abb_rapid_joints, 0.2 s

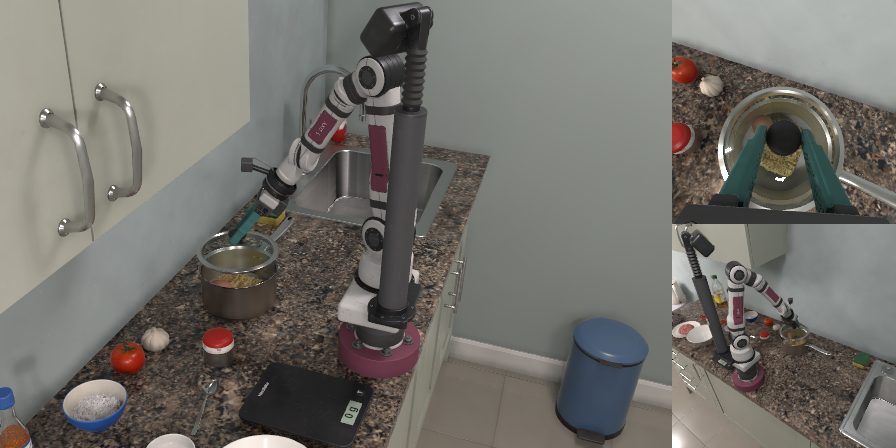R joints 25 4 142 70 26 64, 349 -64 178, 57 14 -81, 25 -97 0, 40. Camera -249 1157 949, 26 -84 -48, -95 -32 4
MoveAbsJ [25.2,3.6,141.6,70.0,26.0,64.1], vmax, fine, tool0;
g_MoveTo 40.0;

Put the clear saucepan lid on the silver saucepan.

MoveAbsJ [25.2,3.6,141.7,70.5,26.0,63.7], vmax, fine, tool0;
g_MoveTo 30.3;
